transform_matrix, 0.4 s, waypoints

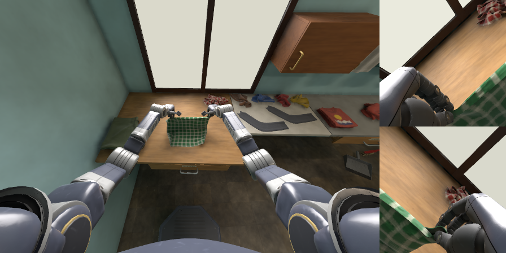R 715 -144 906, 14 2 -99, 98 17 14, 0, tips 18 51 122, 22 66 125, 3 60 125, -13 59 122, -28 61 109. L 716 125 905, 14 -3 -99, -97 18 -14, 0, tips 16 -41 125, 22 -53 127, 6 -51 125, -13 -47 122, -28 -49 109. Base. Head 0 52. Camera 111 0 1566, 61 0 -79, 0 -100 0
right matrix: -0.169 0.976 0.135 0.715 0.986 0.168 0.024 -0.144 0.000 0.137 -0.991 0.906; gripper: 0.000; thumb: 0.018 0.051 0.122; index: 0.022 0.066 0.125; middle: 0.003 0.060 0.125; ring: -0.013 0.059 0.122; little: -0.028 0.061 0.109
left matrix: -0.180 -0.974 0.136 0.716 -0.984 0.177 -0.030 0.125 0.005 -0.139 -0.990 0.905; gripper: 0.000; thumb: 0.016 -0.041 0.125; index: 0.022 -0.053 0.127; middle: 0.006 -0.051 0.125; ring: -0.013 -0.047 0.122; little: -0.028 -0.049 0.109
base: 0.000 0.000 0.000
head: 0.001 0.906

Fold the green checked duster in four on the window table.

right matrix: -0.169 0.976 0.138 0.723 0.986 0.168 0.020 -0.144 -0.003 0.139 -0.990 0.900; thumb: 0.020 0.079 0.104; index: 0.021 0.050 0.119; middle: 0.004 0.049 0.120
left matrix: -0.180 -0.974 0.139 0.725 -0.984 0.178 -0.027 0.125 0.001 -0.141 -0.990 0.899; thumb: 0.020 -0.078 0.104; index: 0.019 -0.030 0.115; middle: 0.005 -0.040 0.120; little: -0.028 -0.050 0.109
